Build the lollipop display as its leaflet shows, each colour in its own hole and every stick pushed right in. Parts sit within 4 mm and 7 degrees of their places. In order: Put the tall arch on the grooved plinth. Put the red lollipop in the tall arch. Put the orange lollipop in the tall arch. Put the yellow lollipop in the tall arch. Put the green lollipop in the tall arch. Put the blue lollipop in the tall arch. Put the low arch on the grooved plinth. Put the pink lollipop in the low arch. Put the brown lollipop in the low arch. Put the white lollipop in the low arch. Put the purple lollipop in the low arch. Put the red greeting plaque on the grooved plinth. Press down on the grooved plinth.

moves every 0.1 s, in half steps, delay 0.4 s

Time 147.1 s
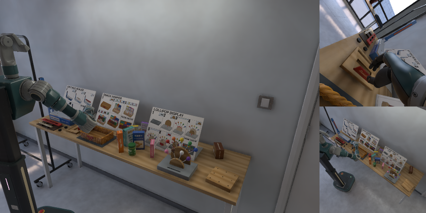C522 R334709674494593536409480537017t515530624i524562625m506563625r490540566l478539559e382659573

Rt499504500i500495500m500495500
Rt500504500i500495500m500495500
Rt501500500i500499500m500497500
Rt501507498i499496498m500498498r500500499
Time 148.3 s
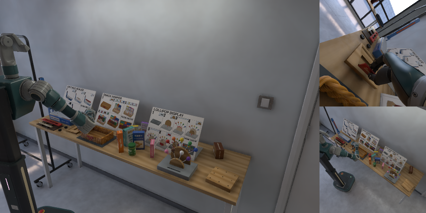C522 R335714674494593536409480537001t515538624i524554625m506553625r490540563l479539557e380660573

Rr500501497l500501498
hold
R499484496
R500462494500502500500r499501499l500501499
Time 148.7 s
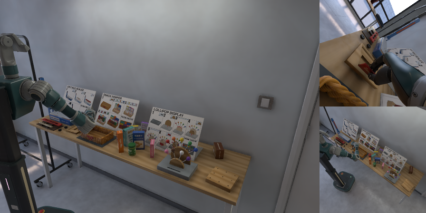C522 R335714674494593536409480537001t515537624i524554626m506553625r490540559l479540553e380660573

R515444482501512504500
R533440462504524505500
R546440446504534505500r500502499
R550440441504536505500
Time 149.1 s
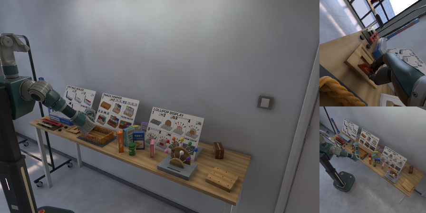C522 R335709673494593537410480538001t515537624i524553626m506553625r490541557l478541552e382659572

R549440443507536506500
R547442444507536506500
R547442444504536505500e513480414
R550442445504536505500e502486414
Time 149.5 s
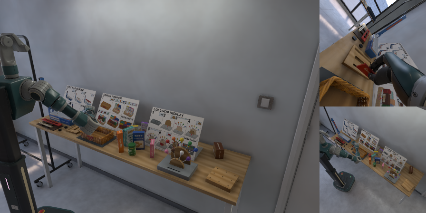C522 R346696662501592540423475558001t515537624i524553626m506553625r490543556l478542551e391654557

R550444445504538505500
R550444445506538504500
R550444445506538504500
R552444444504536505500
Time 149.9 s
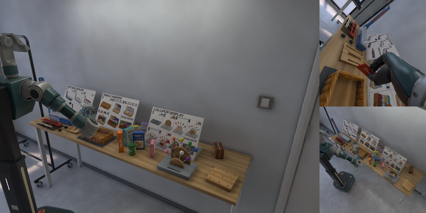C522 R356684652507590543440470574001t515537624i524553626m506553625r490543556l478542551e395650538

R548448446504534505500
R544456452504532505500e457512442
R538468458501522504500
R532480467500510500500
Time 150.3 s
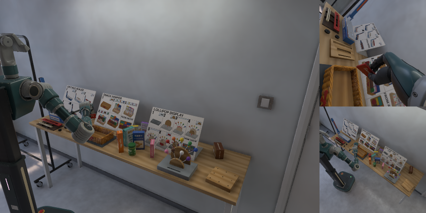C522 R368672640516589543463464586001t515537624i524553626m506553625r490543556l478542551e390648521

R522490479
R509498490
hold
hold
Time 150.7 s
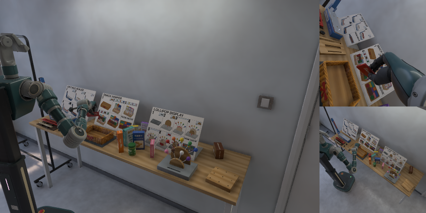C522 R377664630520588543478462590001t515537624i524553626m506553625r490543556l478542551e385647510

hold
R498500501
hold
R498502501
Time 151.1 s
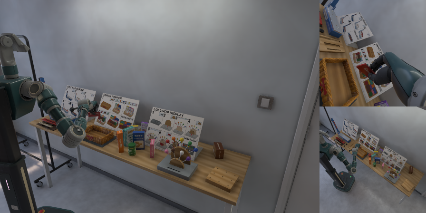C522 R378664630521588542478462590001t515537624i524553626m506553625r490543556l478542551e385646508

R498502501
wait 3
B499497500
B497493500
B495487500
B493483501
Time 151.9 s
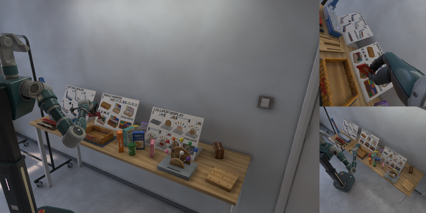C522 R378664630521588542478462590001t515537624i524553626m506553625r490543556l478542551e385646508

B491478501
B490474501
B488470501
B486466501
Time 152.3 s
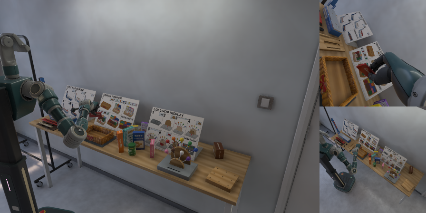C522 R383664627521588542478462590001t515537624i524553626m506553625r490543556l478542551e389646506

B485463501
B484460501
B483457501
B482454501
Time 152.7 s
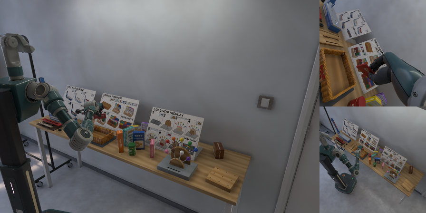C522 R395664619521588542478462590001t515537624i524553626m506553625r490543556l478542551e401646498

B481451501
B480450502
B480449502
B480448502
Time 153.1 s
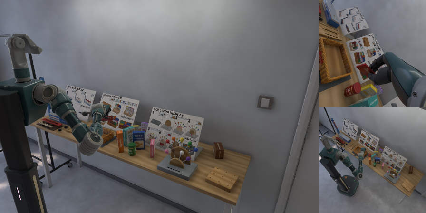C522 R412664607520588542477462590001t515537624i524553626m506553625r490543556l478542551e417646487

B479447501
B479448501
B479449501
B480449502
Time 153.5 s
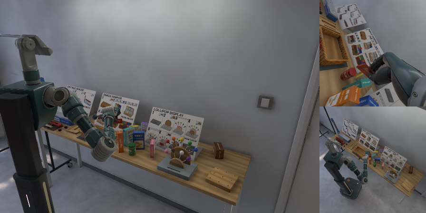C522 R429664596520588543477462590001t515537624i524553626m506553625r490543556l478542551e437646475

B481450502
B481452501
B482455501
B483458501
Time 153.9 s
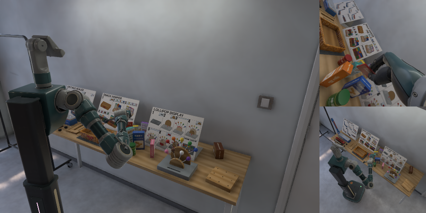C522 R449664583520588543477462589001t515537624i524553626m506553625r490543556l478542551e458646462

B484460501
B485463501
B487467502
Ri498491496 B489472501
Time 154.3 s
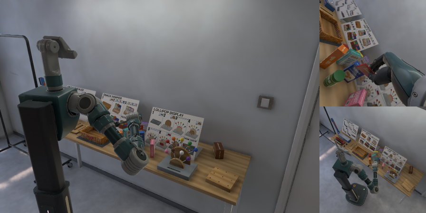C522 R467664572520588543476462589001t515537624i524553626m506553625r490543556l478542551e476646451

B490476501
B492480500
B494484501
B496489500
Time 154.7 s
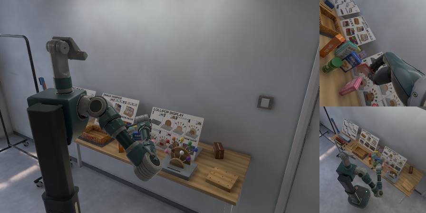C522 R480664563520588543476462589001t515537624i524553625m506553625r490543556l478542551e489646443

B497493500
hold
hold
hold
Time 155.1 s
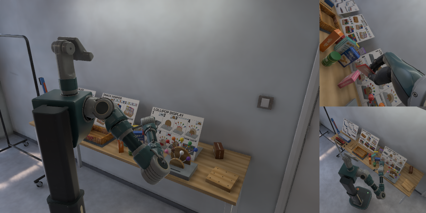C522 R487664559520588543476462589001t515537624i524553625m506553625r490543556l478542551e496646439

hold
R500500500
hold
hold
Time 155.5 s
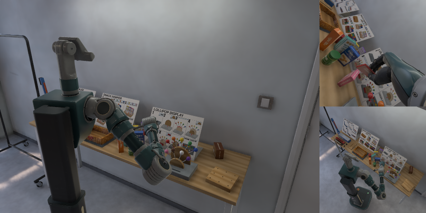C522 R487664559520588543476462589001t515537624i524553625m506553625r490543556l478542551e497646438

hold
R499510481501508502500
R503524458503516503500
R509534439503526503500
R512540429504532505500
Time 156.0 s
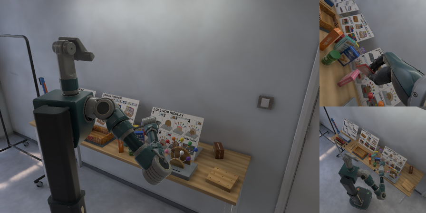C522 R487664559520588543476462589001t515537624i524553625m506553625r490543556l478542551e497646438

R518546427504532505500
R523548431503530503500
R537552435503532503500
R550558439504534505500
